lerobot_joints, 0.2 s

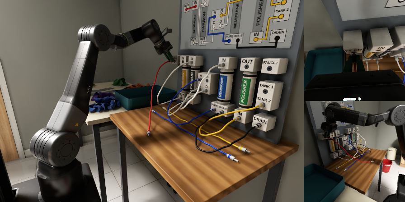R joints -31 39 36 -20 71 32, 735 255 1111, 63 0 -78, 0 -100 0, 12. Torso joints 273. Base. Camera 90 -628 1171, 48 83 -29, 87 -50 -1
{"j1.pos": -31.3, "j2.pos": 39.1, "j3.pos": 35.9, "j4.pos": -20.1, "j5.pos": 71.4, "j6.pos": 31.8, "grip.pos": 11, "t1.pos": 273.5, "forward.pos": 0.0, "left.pos": 0.0, "turn_left.pos": 0.0}

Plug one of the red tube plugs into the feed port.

{"j1.pos": -31.2, "j2.pos": 39.5, "j3.pos": 35.5, "j4.pos": -20.1, "j5.pos": 71.0, "j6.pos": 31.7, "grip.pos": 0, "t1.pos": 273.5, "forward.pos": 0.3, "left.pos": 0.0, "turn_left.pos": 0.0}
